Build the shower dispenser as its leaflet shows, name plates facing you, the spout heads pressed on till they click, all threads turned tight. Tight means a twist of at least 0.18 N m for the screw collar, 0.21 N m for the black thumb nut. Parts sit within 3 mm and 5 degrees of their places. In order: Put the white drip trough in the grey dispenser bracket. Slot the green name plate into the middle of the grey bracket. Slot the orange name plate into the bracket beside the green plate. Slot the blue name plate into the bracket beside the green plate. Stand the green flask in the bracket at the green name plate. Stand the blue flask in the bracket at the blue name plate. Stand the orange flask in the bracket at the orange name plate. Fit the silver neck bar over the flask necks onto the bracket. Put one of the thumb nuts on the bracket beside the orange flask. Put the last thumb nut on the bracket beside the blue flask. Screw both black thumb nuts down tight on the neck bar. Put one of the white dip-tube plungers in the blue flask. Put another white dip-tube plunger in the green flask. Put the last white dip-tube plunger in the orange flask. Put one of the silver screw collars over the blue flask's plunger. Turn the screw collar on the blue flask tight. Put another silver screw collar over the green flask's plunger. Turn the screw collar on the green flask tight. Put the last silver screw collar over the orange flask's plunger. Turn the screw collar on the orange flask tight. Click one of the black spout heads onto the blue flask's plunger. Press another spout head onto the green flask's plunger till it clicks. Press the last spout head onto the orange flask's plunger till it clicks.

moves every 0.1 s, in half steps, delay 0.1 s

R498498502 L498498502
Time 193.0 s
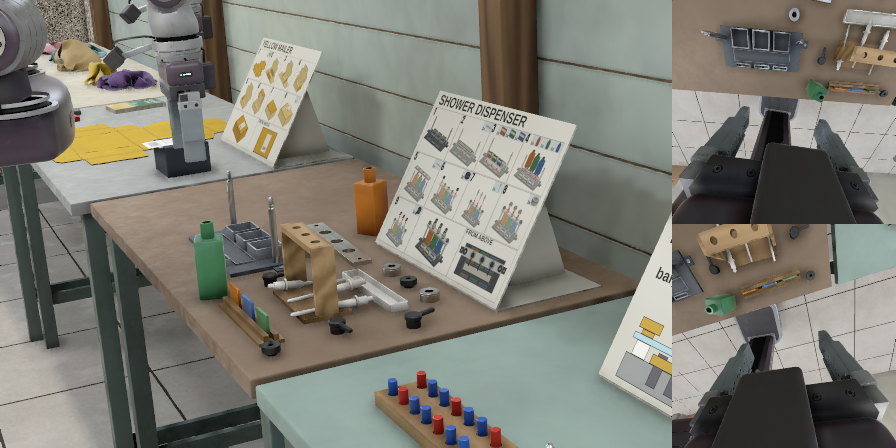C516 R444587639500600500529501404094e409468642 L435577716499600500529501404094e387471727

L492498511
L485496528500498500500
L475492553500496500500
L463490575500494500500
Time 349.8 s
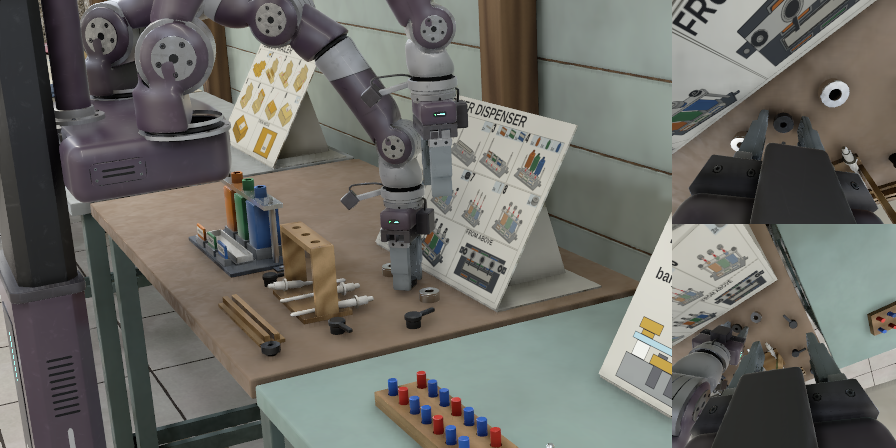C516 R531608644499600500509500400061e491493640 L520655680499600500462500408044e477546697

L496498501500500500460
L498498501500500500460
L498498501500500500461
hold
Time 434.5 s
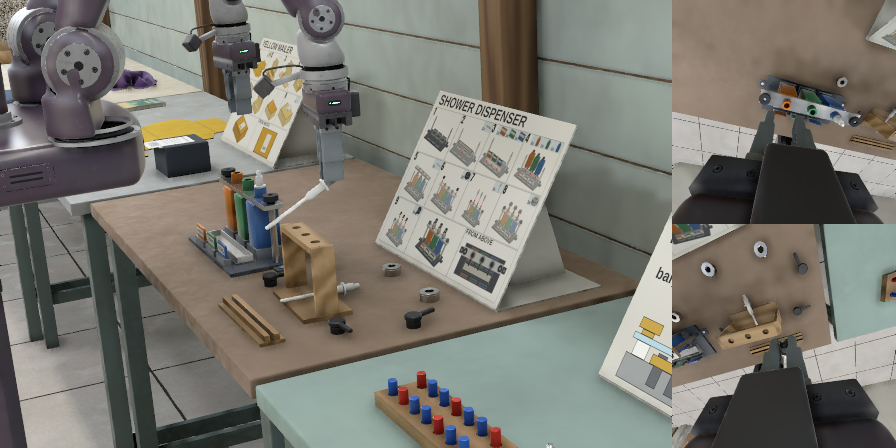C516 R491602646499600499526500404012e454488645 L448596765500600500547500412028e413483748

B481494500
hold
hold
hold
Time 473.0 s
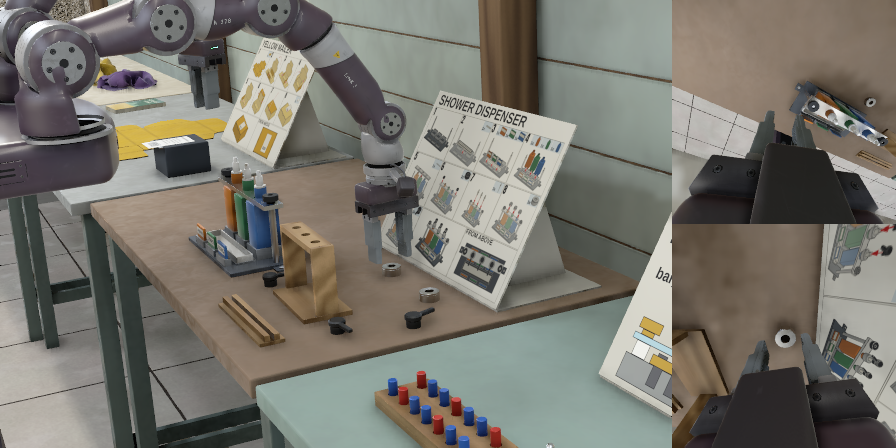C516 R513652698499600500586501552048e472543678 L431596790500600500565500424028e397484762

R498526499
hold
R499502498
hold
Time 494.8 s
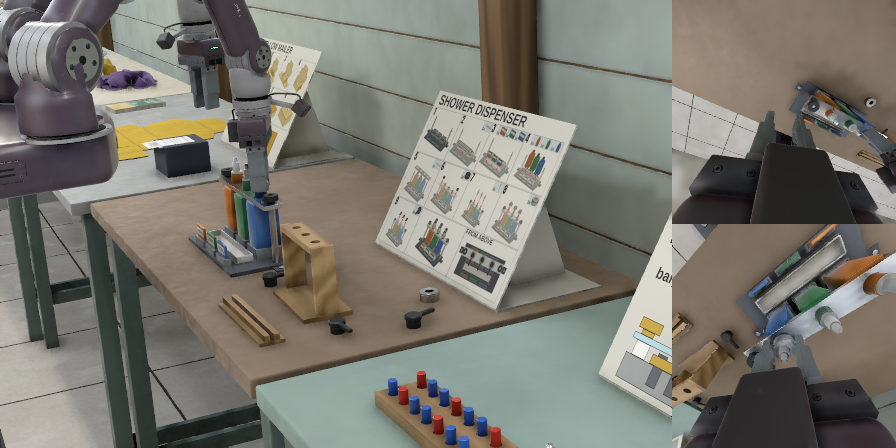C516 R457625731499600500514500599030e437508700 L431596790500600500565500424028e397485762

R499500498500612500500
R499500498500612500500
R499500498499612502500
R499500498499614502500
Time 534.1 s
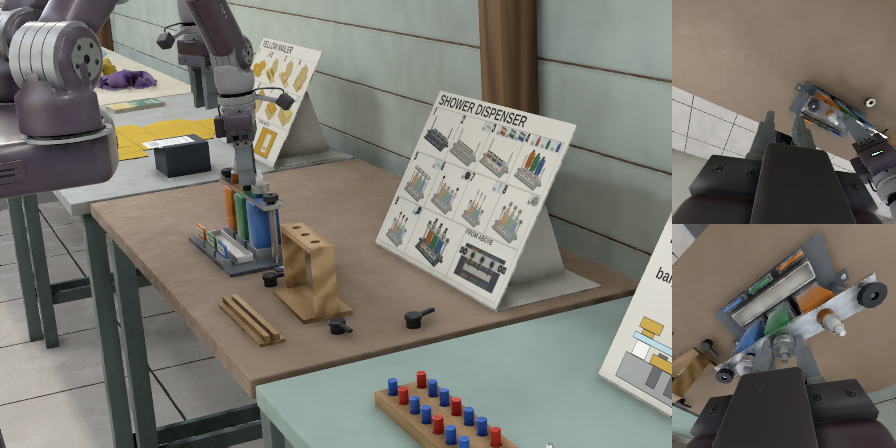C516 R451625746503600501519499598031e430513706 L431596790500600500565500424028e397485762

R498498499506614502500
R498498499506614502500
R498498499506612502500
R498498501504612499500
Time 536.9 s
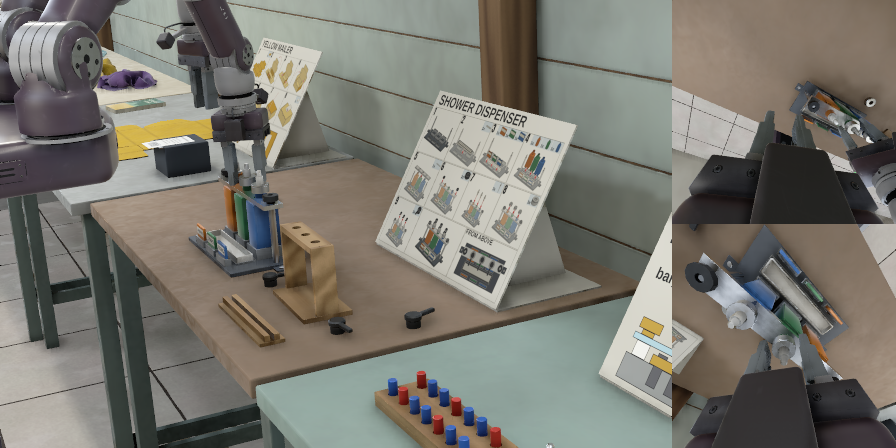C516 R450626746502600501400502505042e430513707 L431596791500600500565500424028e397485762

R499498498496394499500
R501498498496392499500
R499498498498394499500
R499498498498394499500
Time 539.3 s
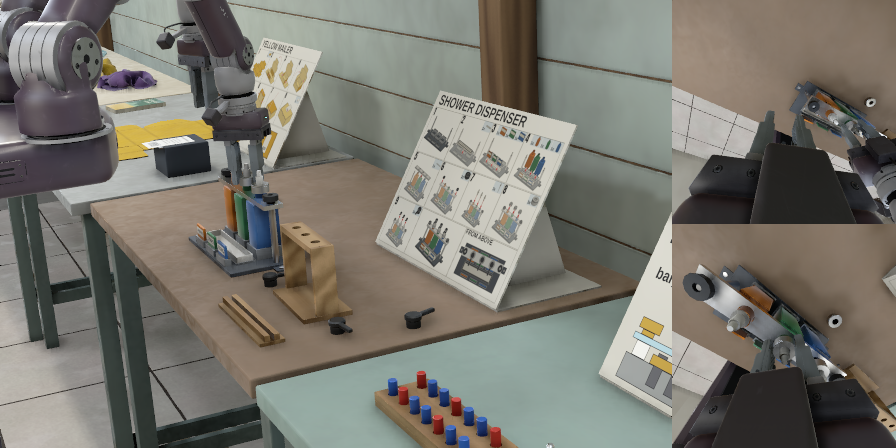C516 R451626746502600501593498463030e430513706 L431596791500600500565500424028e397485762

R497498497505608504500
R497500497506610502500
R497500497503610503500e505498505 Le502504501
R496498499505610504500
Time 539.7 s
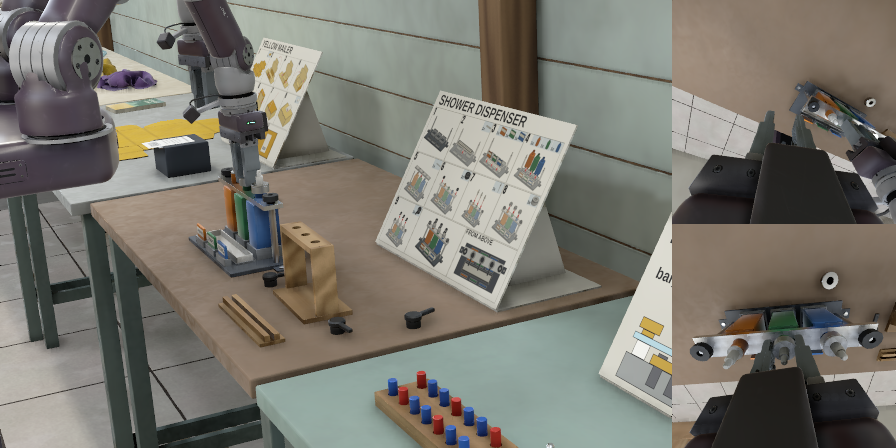C516 R451626746503600501530500404030e430513707 L431596790500600500565500424028e397485762

R496498499505610504500
R496498499506610502500
R496498499506602502500
R496498501506564502500
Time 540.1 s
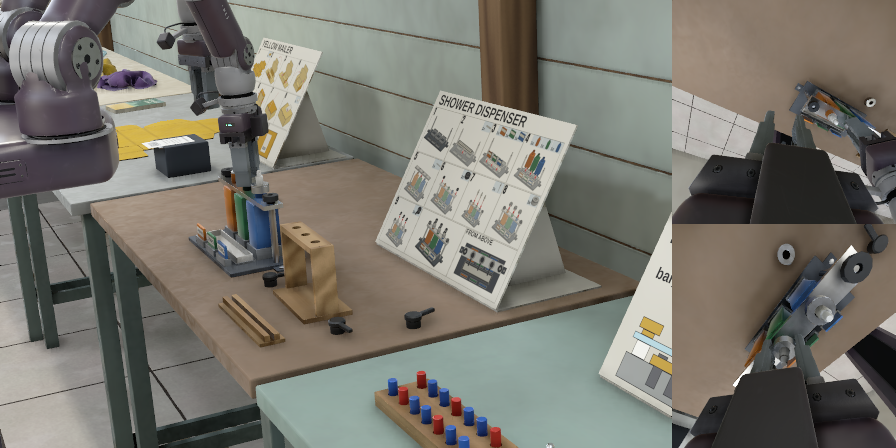C516 R451626746502600500451501413030e431513707 L431596790500600500565500424028e397485762

hold
R498498501504506499500
hold
R498498499
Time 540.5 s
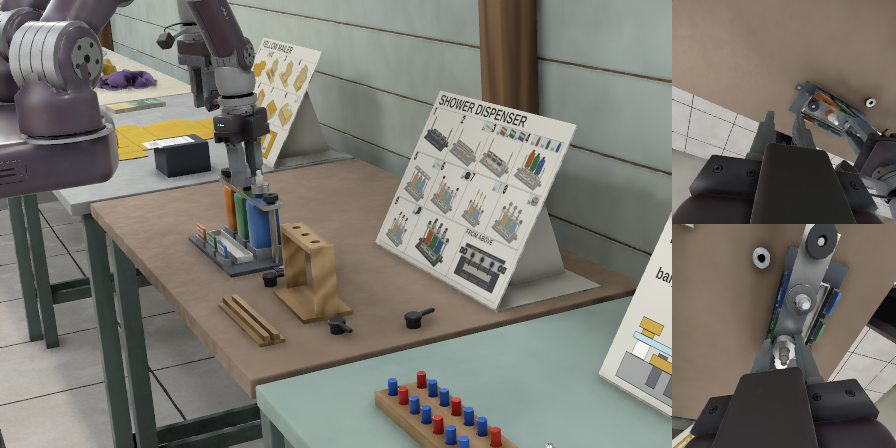C516 R451626746502600500436501423030e431513707 L431596790500600500565500424028e397485762

R498498499502506499500
R498498499502534499500
R498498499504566501500
R498498499506582502500
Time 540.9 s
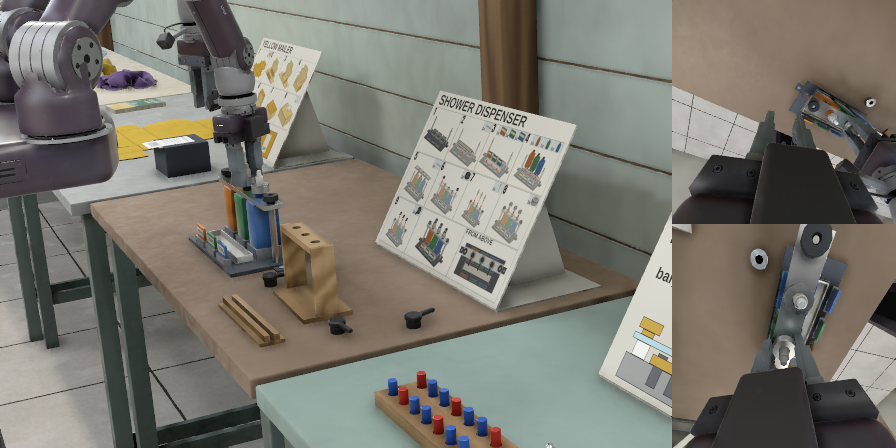C516 R451626746502600500429502429031e431513707 L431596790500600500565500424028e397485762

R501498498504578499510
R499498498502548499500
R499498498502518499500
hold
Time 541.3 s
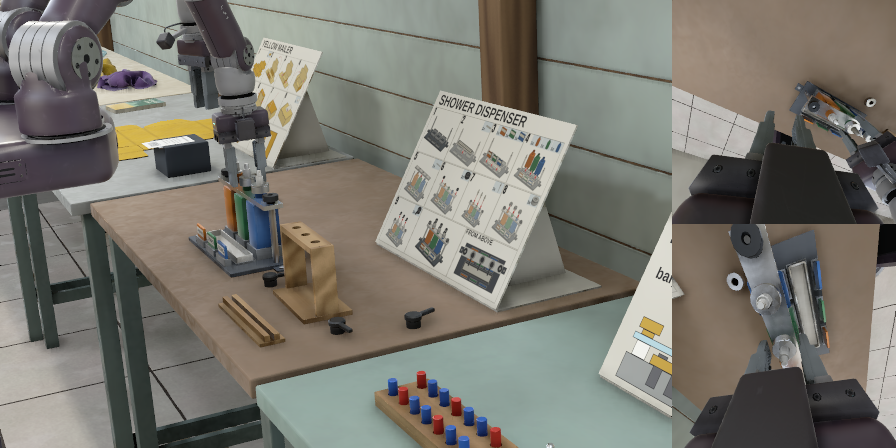C516 R450626746502600501404502472041e431513707 L431596791500600500565500424028e397485762

hold
R501498498500500500500
hold
R499498498
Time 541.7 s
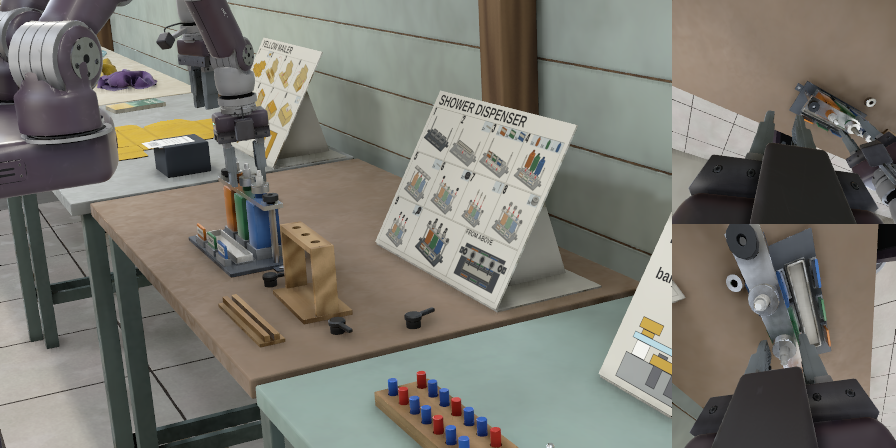C516 R451626746502600501404502474041e431513707 L431596791500600500565500424028e397485762

hold
R499498498500496500500
R499498498500472500500
R499496498500452500500
R499480498500464500500
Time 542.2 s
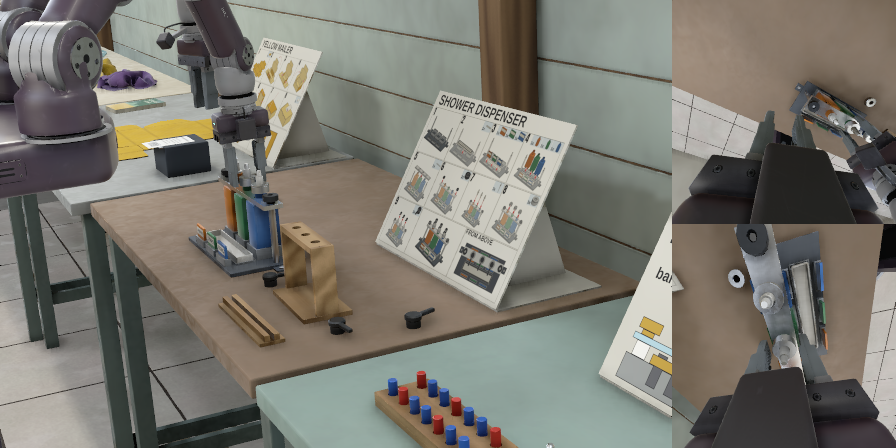C516 R450626746502600502410502456041e431513707 L431596791500600500565500424028e397485762

R499460496500484500500
R497436487500494500500
R499426473498494499500
R498446439498490499500
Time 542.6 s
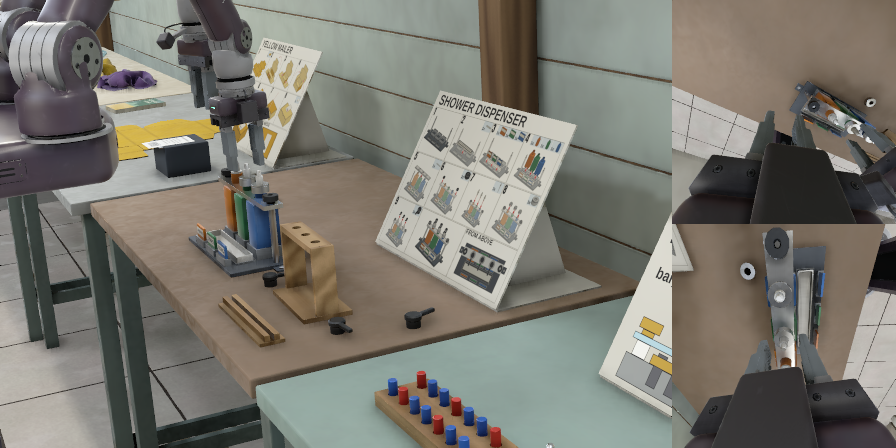C516 R450614744502600502414502448041e429504702 L431596791500600500565500424028e397485762

R500478411500486500500 L502498494500500500520
R499500396500484500500 L512504480500494500500
R498510394498482499500 L527510464500488500500
R499514392498482499500 L543520443500480500500
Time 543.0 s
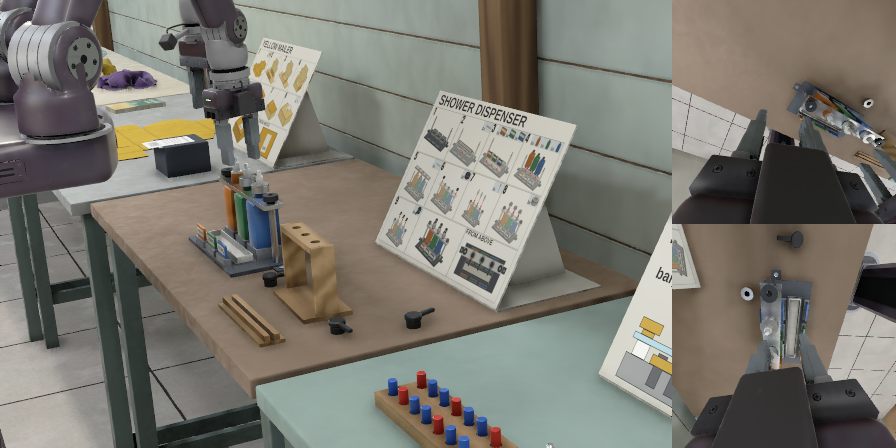C516 R451612724502600502421503439041e429495691 L433598787500600500568500427048e399486761

R499516392498482501500 L556526426501472498500
R499516392498482501500 L564528418501470498500
R498514394498482499500 L568530413500468500500
R498512402498484499500 L568530413499468498500
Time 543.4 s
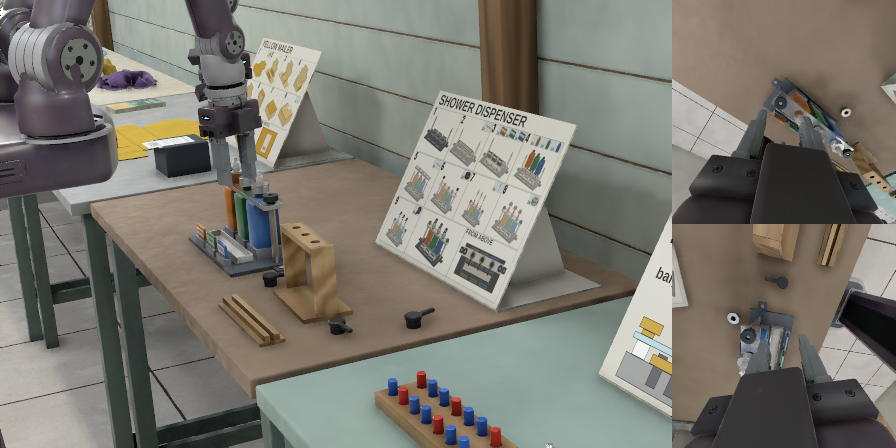C516 R451615705502600502429503430041e432493684 L445603773499600501580501441048e406489756

R497512412498486499500 L568530411499468498500
R498510433498490499500 L568530413499468498500
R498506456498494499500 L568530413499468498500
R498502479 L568530413499468498500
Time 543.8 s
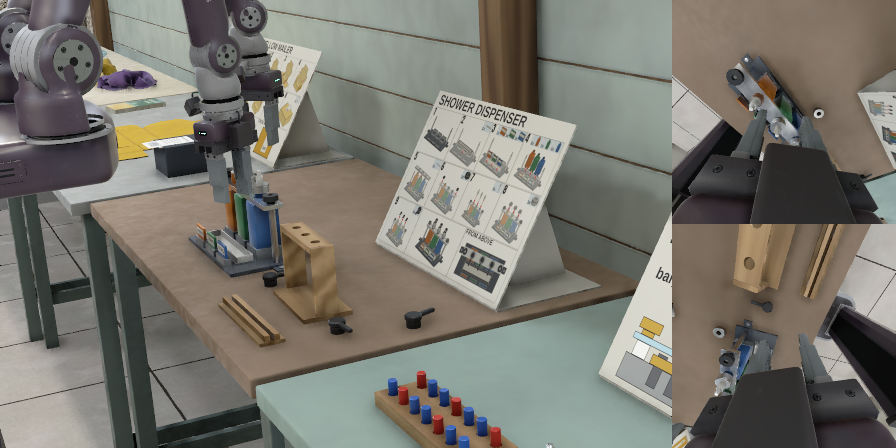C516 R451617688502600502436503423041e436492675 L461611752499600501593501464048e420498744

L567532415499468498500
R499498498498500499500 L564544418499468498500
L558556425499468498500
L545576442499468498500
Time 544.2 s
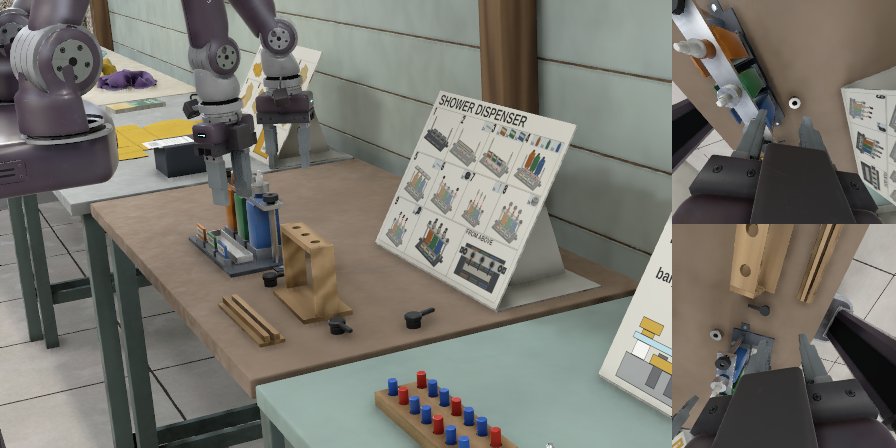C516 R451617687502600501437502423041e436492675 L475620735498600501599502487048e430510734

L532592459497468495500
L517598478497470495500
L504592493499474498500
L498572499501482498500
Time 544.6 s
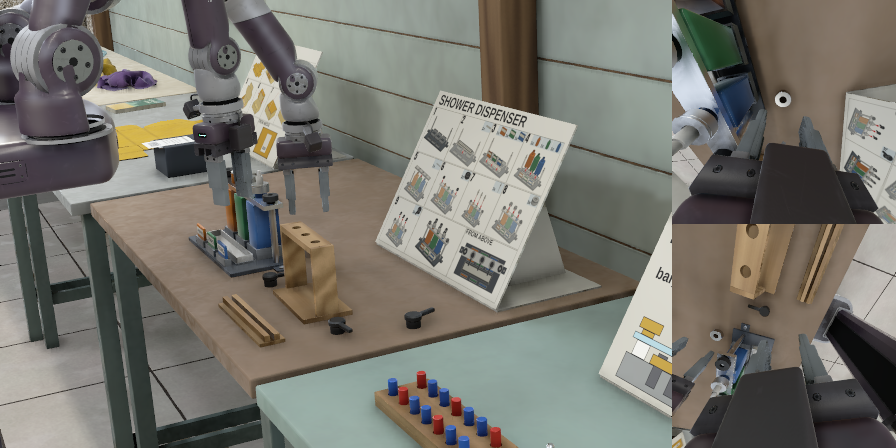C516 R451617687502600501437502423041e436492675 L479638730499600500600501507048e436524731

L500546500
L498522499499498498500
hold
hold
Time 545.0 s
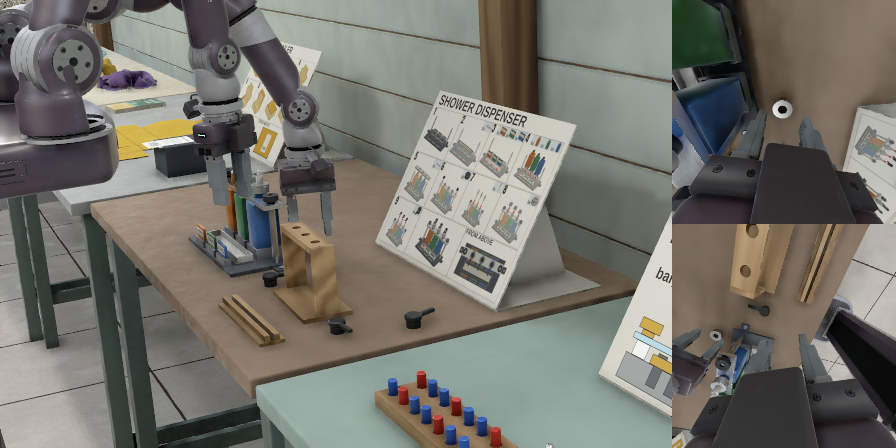C516 R451617687502600501437502423041e436492675 L479647729500600500599500513048e439533731

hold
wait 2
R498500501 L499498504
R497500503
hold
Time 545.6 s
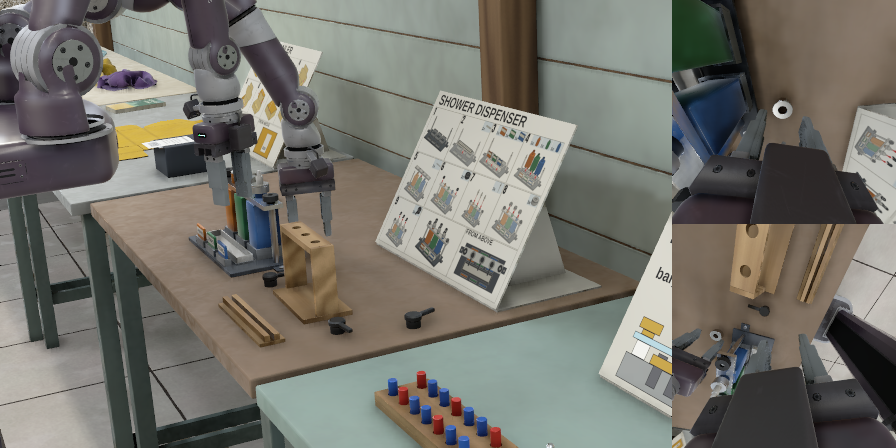C516 R451618687502600501437502423041e436492675 L480647730500600500599500513048e439533731

hold
hold
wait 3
L496506501500494500500
L493516502502490501500
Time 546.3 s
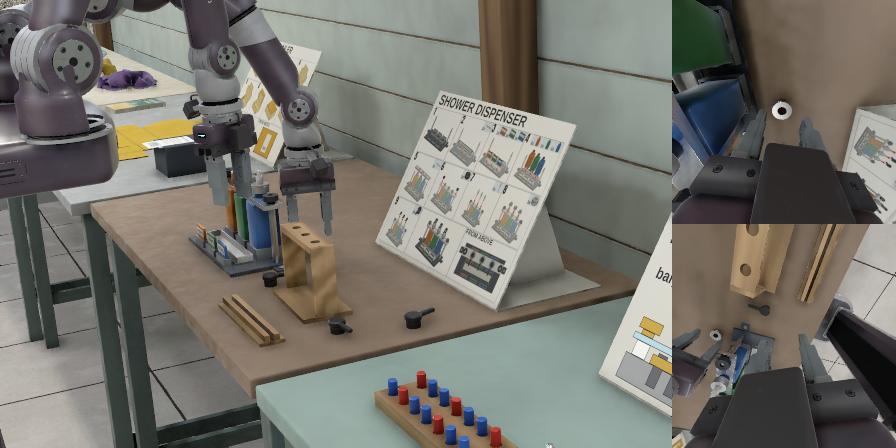C516 R451618687502600501437502423041e436492675 L479648730500600500599500515048e439533731

L493526504502488501500
L495532503500490500500
L496532501
L498524501
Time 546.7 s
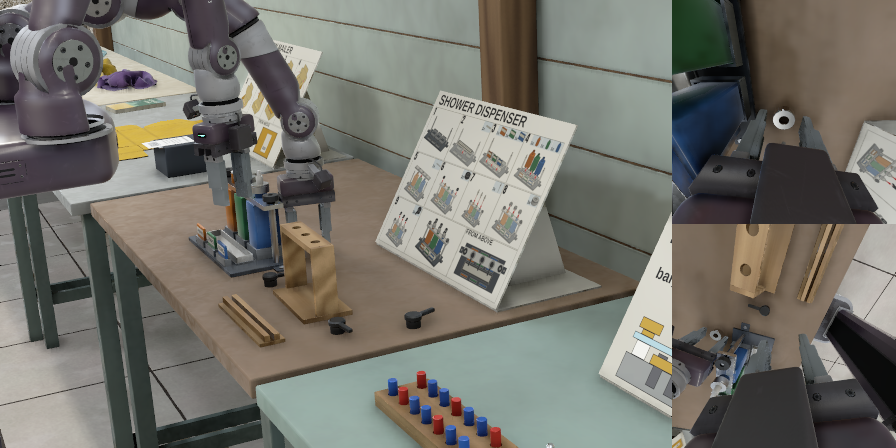C516 R451618687502600501437502423041e436492675 L479654731499600500598501521048e440539731

L498512501
R498498499
L498500499
L498498499500500500460
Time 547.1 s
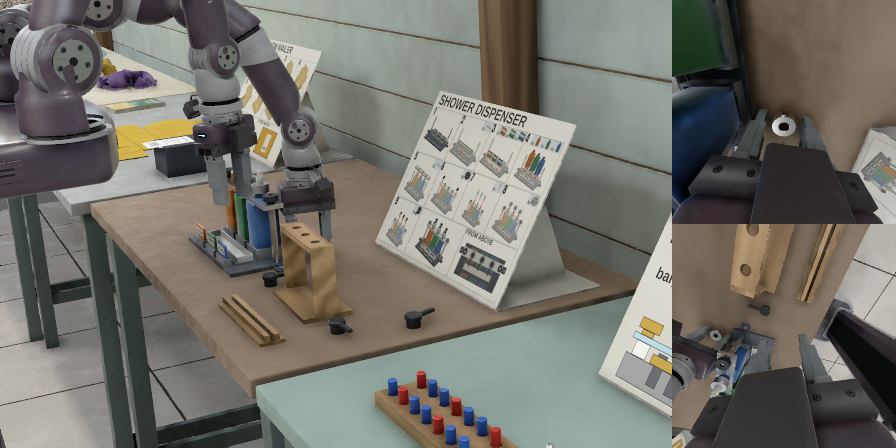C516 R451618687502600501437502423041e436492675 L479656731499600500598501521048e440541731

L498498499500500500460
L498498499501500498467
hold
L498498499500500500500
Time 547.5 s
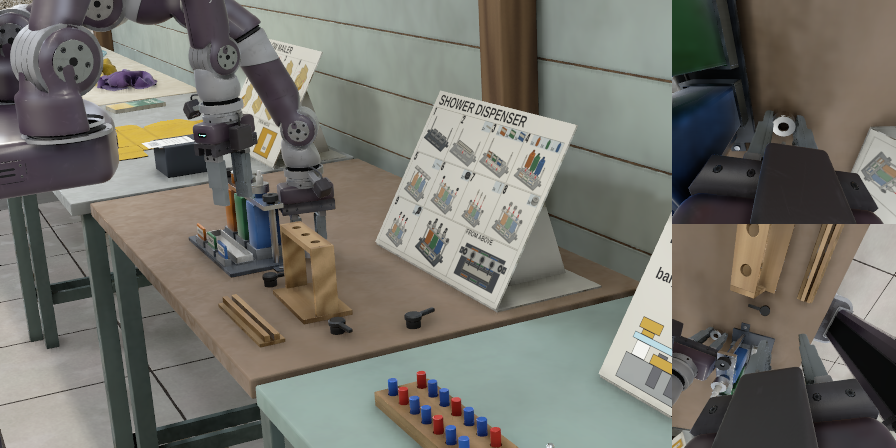C516 R451618687502600501437502423041e436492675 L478656731500600501598500521031e440540731

hold
hold
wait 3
R511500489500506500500 L498478499500496500500
R527502476500514500500 L498454499500490500500
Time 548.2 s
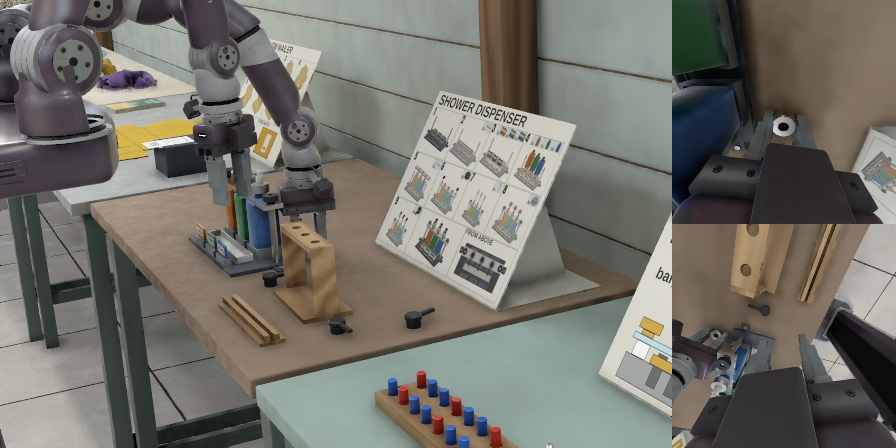C516 R451618687502600501436502423041e437492675 L478656731499600500598501521031e440539731

R546504461500522500500 L500428500500478500500
R561506450500528500500 L498412499500468500500
R570506442500532500500 L498400499499464502500
R575508440501534498500 L496396501499462502500
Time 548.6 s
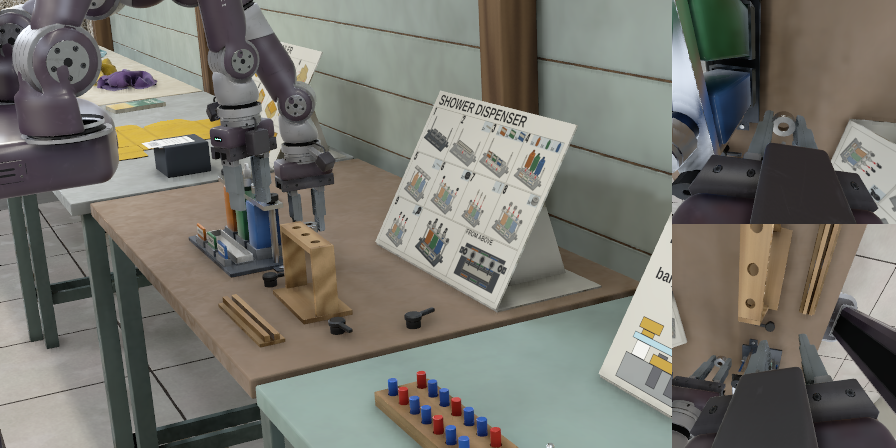C516 R462619679501600501424502435041e445495667 L479640731501600500592499539031e436524731

R575508438501536498500 L493396504499462502500
R576506436500536500500 L486398513499462502500
R575506438498536499500 L467410528499462502500
R575506438499536498500 L450428546501462502500
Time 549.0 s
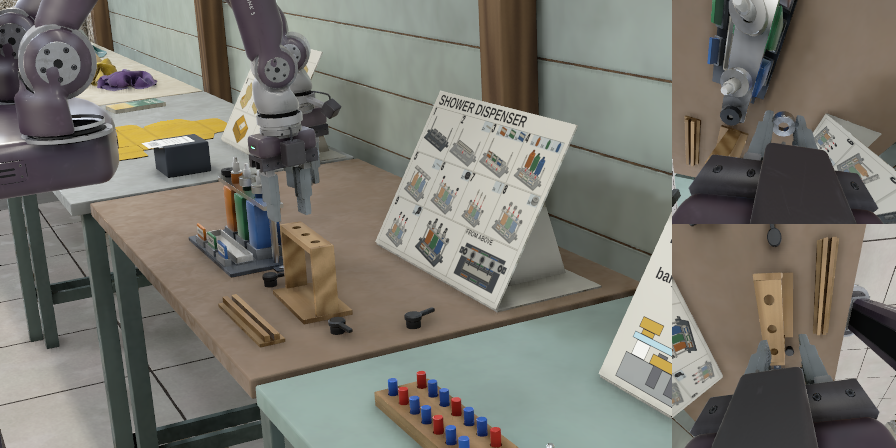C516 R479621666501600502410502457041e454499657 L477619732500600500578500562031e428508733

R575506438499536498500 L434454561501460502500
R575506438498536499500 L425476569499460502500
R577508438498536499500 L420492573499462502500
R575508440499536498500 L422498572501462502500
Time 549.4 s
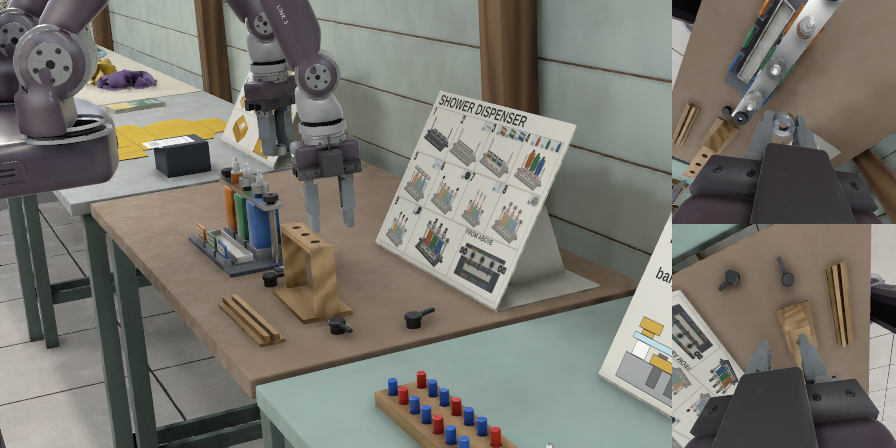C516 R495623653501600502402501482041e461505648 L463610745500600500557500582031e419497741

R575514440499536498500 L425500571502462501500
R570524442501536498500 L431498562502466501500
R561544450501536498500 L448498546501476502500
R550564460499536498500 L464500532501476502500
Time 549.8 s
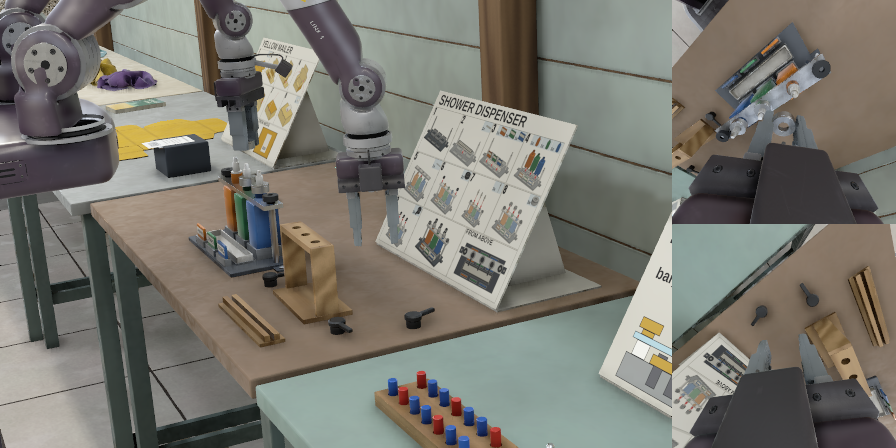C516 R511628641501600502400501509041e469516640 L448610758500600500535500594031e413493748

R532576476498532499500 L481500516500446500500
R516574488499528498500 L492500506500418500500
R504556495499518498500 L498498501500438500500
R500536500501514498500 L498498501
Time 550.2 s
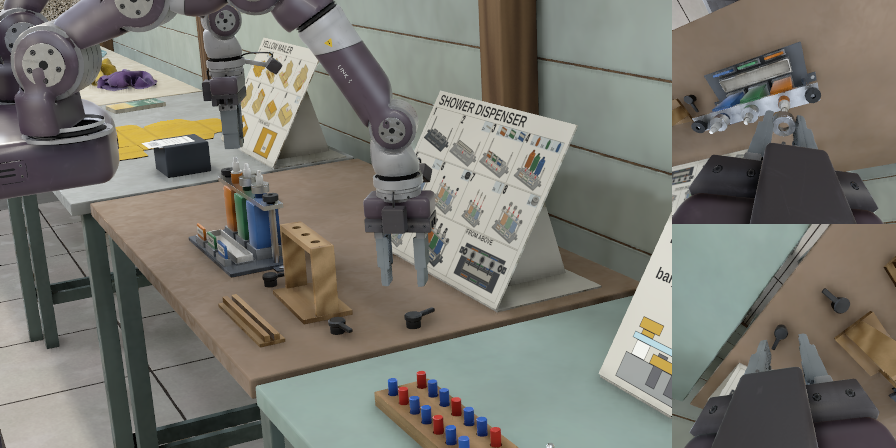C516 R517644636501600502405501531041e474531638 L446610761499600500493500600031e412493750

R498516501501534498500
R498504501501560498500
R498498501500572500500
R499498502502568501500
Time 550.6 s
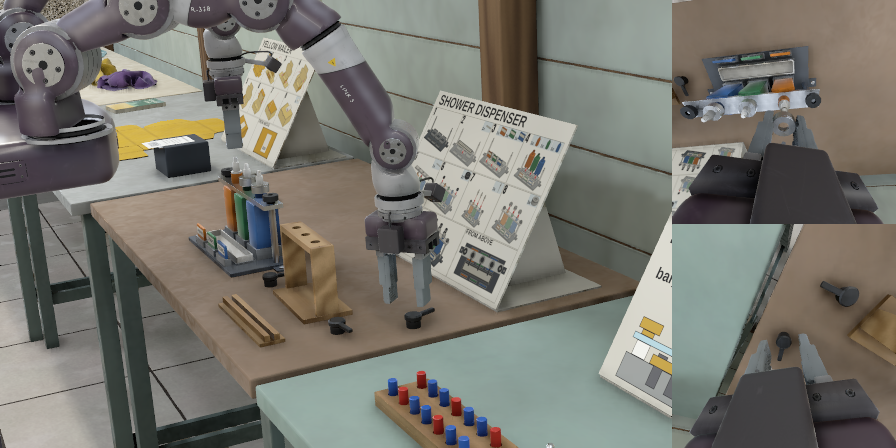C516 R517647636502600502415501553041e475533638 L446610761499600500489500599031e412493750

R499498502501544498500
hold
R496496501500502500500
hold
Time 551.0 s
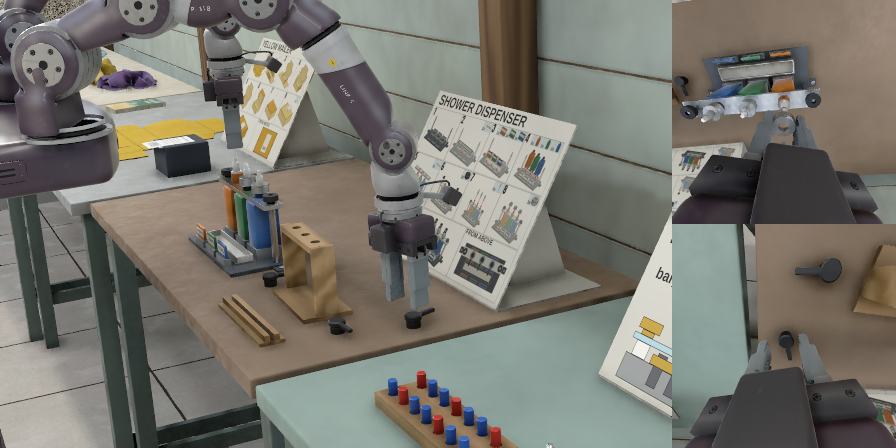C516 R517647636502600501437501578041e475533638 L446610761499600500489500599031e412493750

hold
hold
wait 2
L496510501
L496522501
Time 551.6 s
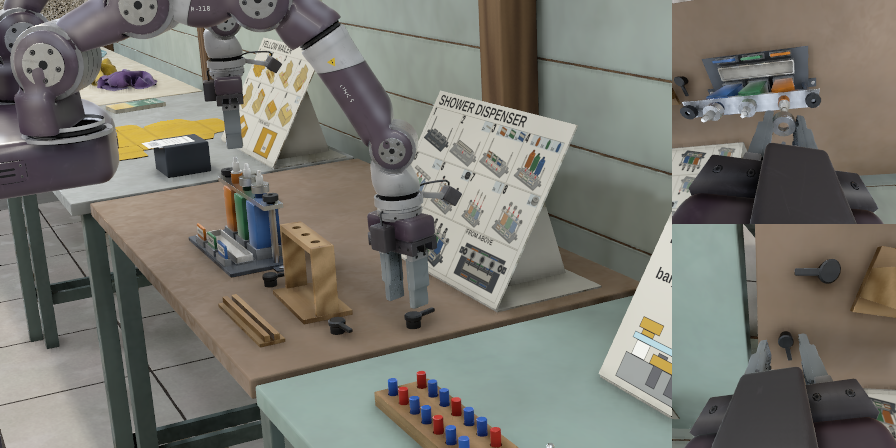C516 R517647636502600501437500578041e475533638 L446610761500600500489500599031e412494750

L496534501
L496538501
L498530501
L498520501
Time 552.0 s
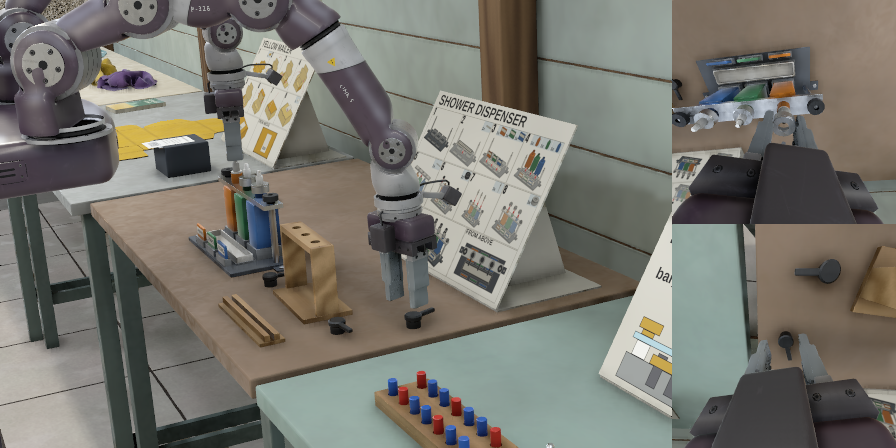C516 R517647636502600501437500578041e475533638 L445618761499600500489500599031e416499751

L496510501
L496506501
hold
L498502499
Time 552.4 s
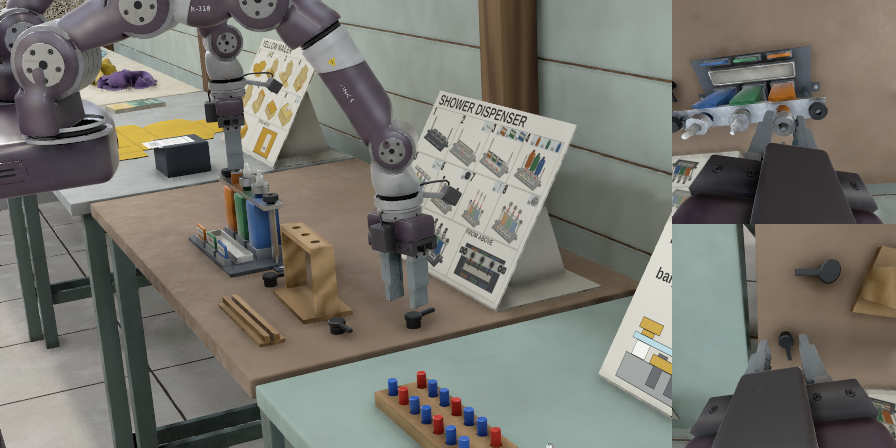C516 R517647636502600501437500578041e475533638 L445620761499600500489500599031e417500752

L500502500
L498504501
L498502501
L498502501
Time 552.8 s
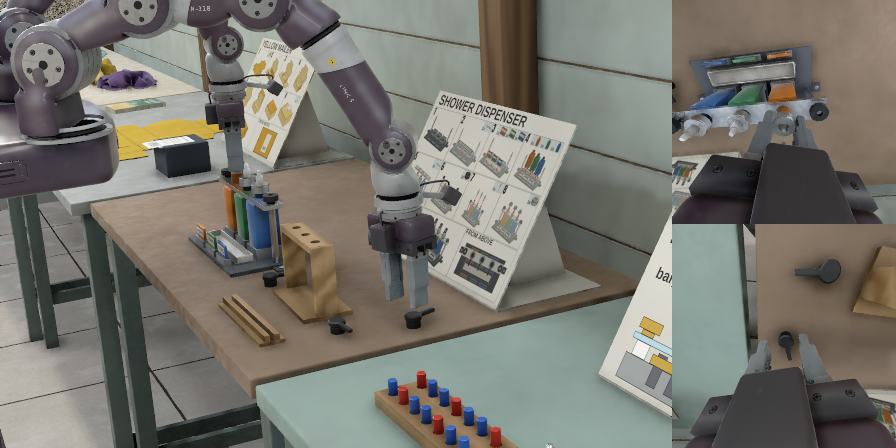C516 R517647636502600501437500578041e475533638 L445621761499600500489500599031e418500752

hold
hold
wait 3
L498500499
L498504499
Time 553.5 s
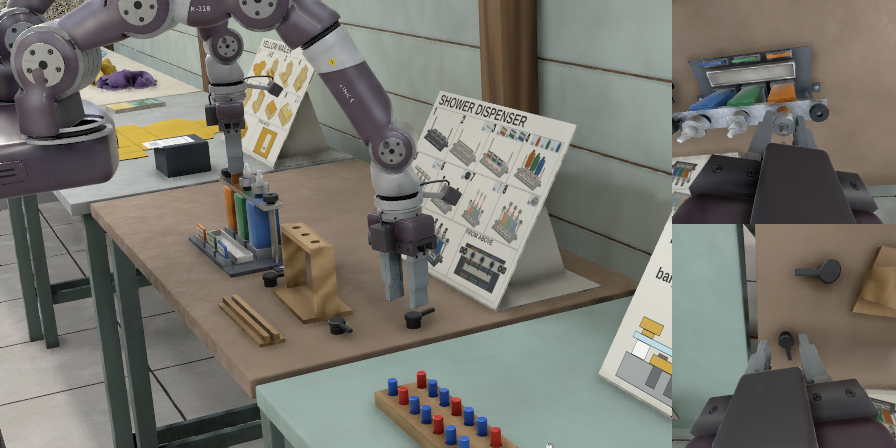C516 R517647636502600501437500578041e475533638 L445622761499600500489500599031e418501752

L498504501
L498504501
L498504501
L498504501500506500500
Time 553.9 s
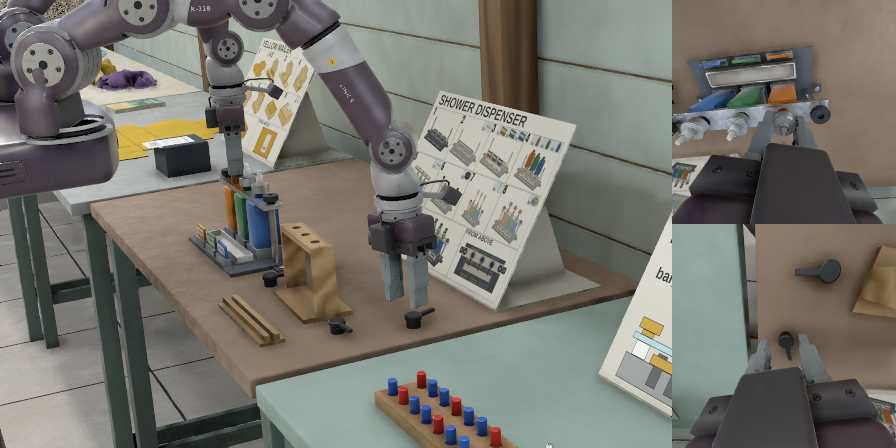C516 R517647636502600501437500578041e475533638 L445623761500600500489500599031e418502752

L498502501500542500500
L498502501500582500500
R499498502 L498502501500604500500
L498502501500606500500
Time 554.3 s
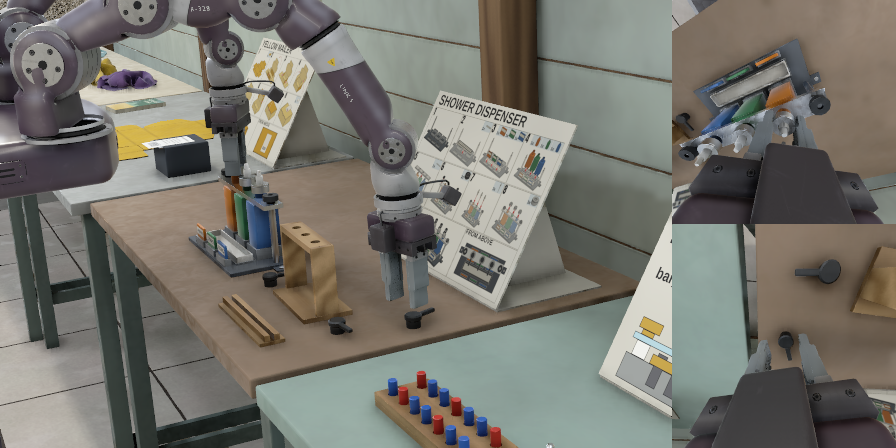C516 R517647636502600501437500578041e475533638 L445623761500600500538500593031e419502752

L498502501499608502500
L498502501499606502500
L498502501500606500500
L498502501500606500500
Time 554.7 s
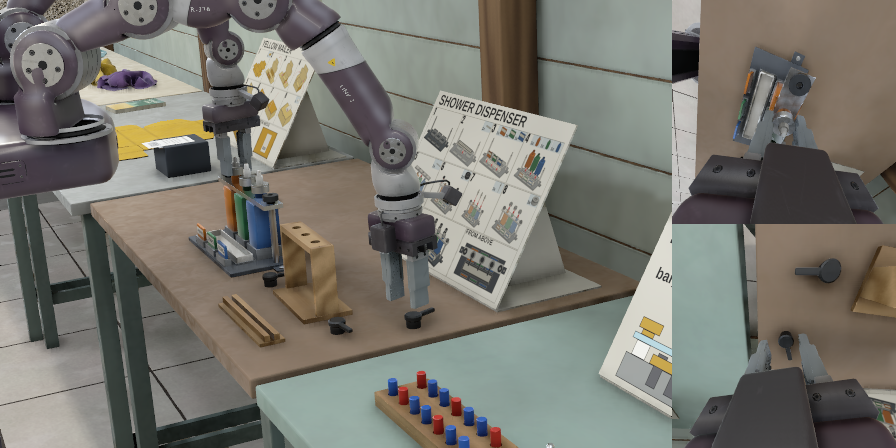C516 R517647636502600501437500578041e475533638 L445623761499600500588501548031e419502752

L496502501500606500500
L496502501500608500500
L495502503499606502500
L495502503499606502500
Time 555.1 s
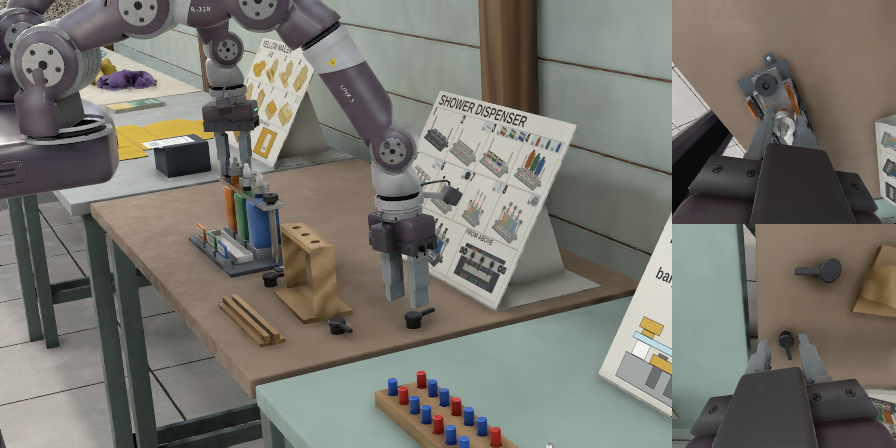C516 R517647636502600501437500578041e475533638 L445623761499600500593500462031e419502752

L495502503500606500500
L495502503500606500500
L495502503499606502500
L495502503500606500500
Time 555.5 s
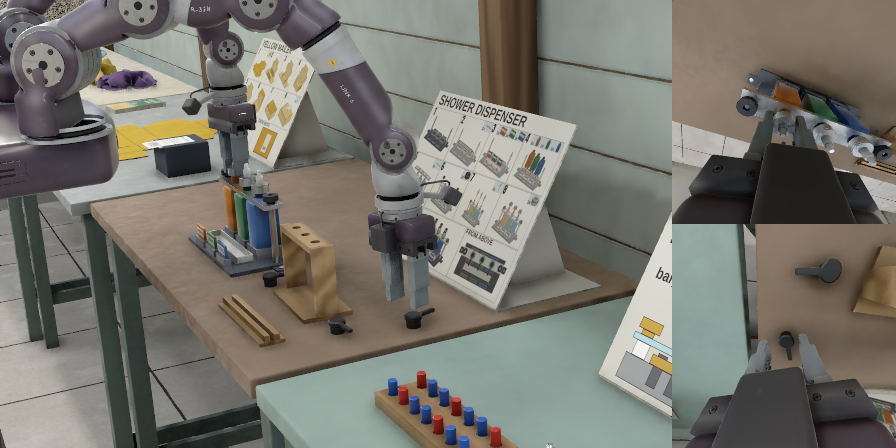C516 R517647636502600501437500578041e475533638 L445623761500600500548500412031e418502752

L495502503500606500500
L495500503502608501500
L495500503502608501500
L497500503500606500500
